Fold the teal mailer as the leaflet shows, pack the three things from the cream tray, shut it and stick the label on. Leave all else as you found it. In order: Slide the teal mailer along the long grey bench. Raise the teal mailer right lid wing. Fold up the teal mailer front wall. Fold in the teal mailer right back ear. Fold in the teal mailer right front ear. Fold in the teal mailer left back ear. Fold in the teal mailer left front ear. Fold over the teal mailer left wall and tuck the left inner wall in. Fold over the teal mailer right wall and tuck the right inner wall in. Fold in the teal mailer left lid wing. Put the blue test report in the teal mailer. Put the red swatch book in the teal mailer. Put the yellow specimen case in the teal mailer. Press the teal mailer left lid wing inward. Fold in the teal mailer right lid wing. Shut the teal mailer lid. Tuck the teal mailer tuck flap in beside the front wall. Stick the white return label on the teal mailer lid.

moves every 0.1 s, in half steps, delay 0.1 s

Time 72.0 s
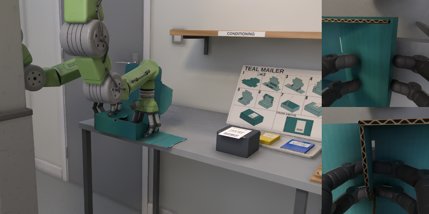C513 R484605564498600495419502558000t515489641i518503632m482506633r482492634e454547497 L442596593521597485423526558037t518526630i518473629m482474629r482527630e376547548

L483544482512500518500t500496499i500505498m500505498r500493498
L486540481512500515500i500501501m500501501r500495500
L492526487t500499500i500501501r500495500
Rt499507499 Lt500500501i500500501m500499501r500497500
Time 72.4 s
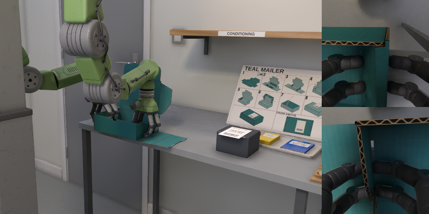C513 R483605564498600495419502558000t515489641i518503632m482506633r482492634e454547497 L439603590510599493420512559027t518522628i518479627m482481627r482523628e375548544

Lt500501501i500498501m500497501r500499501
Lt500503501i500497501m500496501r500501501
Lt500498499i500503500m500502500r500495499
L497506501497500498500t500494498i500509497m500509497r500489496
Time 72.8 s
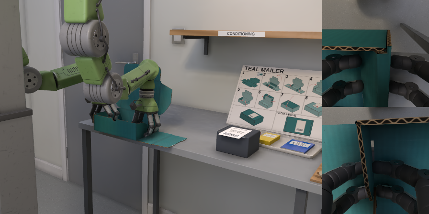C513 R483605564498600495419502558000t515489641i518503632m482506633r482492634e454547497 L439603590510599493420512559031t518523629i518476628m482478628r482524629e374548544

L493504503494500494500t500491497i500514495m500513495r500485495
L493504503494502491500t500490497i500514495m500513495r500484495
L496502502494502491500t500491497i500511496m500511496r500485494
L497502501493500493500t500492497m500508498r500485494
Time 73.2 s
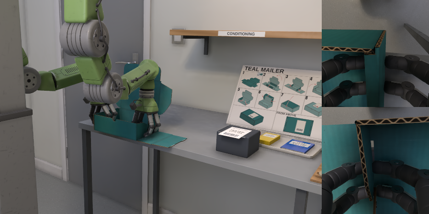C513 R483605564498600495419502558000t515489642i518503632m482506633r482492634e454547497 L437604591514598490421517559014t518516628i518486626m482488626r482518627e373549544

L497502501493500493500t500493497i500508497
L497502501494502491500t500493497i500509496m500508497r500486494
L497502501494502491500t500493496i500510495m500510495r500486493
L496504502494502491500t500493496i500511493m500511494r500485492
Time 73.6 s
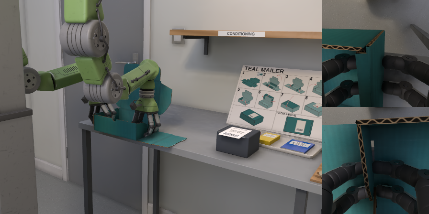C513 R484605564498600495419502558000t515489641i518503632m482506633r482492634e454547497 L437604591520597486422524558012t518514628i518486628m482487627r482516627e373549544

L496504502494500494500t500493496i500513493m500512493r500485492
Lt500493496i500514492m500513493r500485492
Lt500492496m500514492r500484492
Li500515491
